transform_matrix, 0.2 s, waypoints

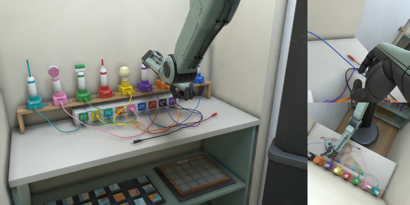R 427 -491 84, -2 -30 -95, -99 -13 6, 7, tips 22 37 129, 24 76 131, 8 52 90, -13 48 79. Base. Camera -127 633 533, 51 -79 -35, -84 -54 -2
matrix: 0.145 -0.989 -0.021 0.427 -0.944 -0.132 -0.303 -0.491 0.297 0.063 -0.953 0.084; gripper: 0.007; thumb: 0.022 0.037 0.129; index: 0.024 0.076 0.131; middle: 0.008 0.052 0.090; ring: -0.013 0.048 0.079
base: 0.000 0.000 0.000

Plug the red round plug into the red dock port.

matrix: 0.010 -0.998 -0.056 0.380 -0.961 0.005 -0.275 -0.508 0.275 0.056 -0.960 0.073; gripper: 0.008; index: 0.024 0.076 0.130; middle: 0.007 0.052 0.090; ring: -0.013 0.048 0.080
